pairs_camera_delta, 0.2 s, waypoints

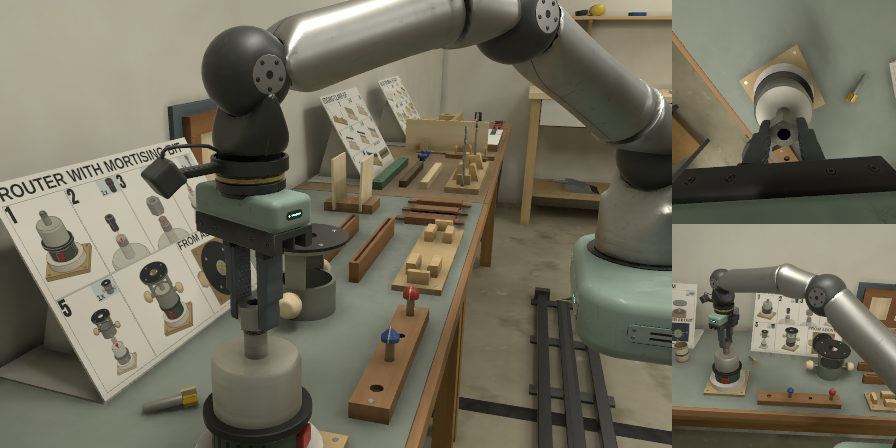R -78 83 606, -1 96 29, -74 -20 64, 30. Camera 440, 0 -96 -29

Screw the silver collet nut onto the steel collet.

position x=+0 y=+1 z=+0 grip=+11
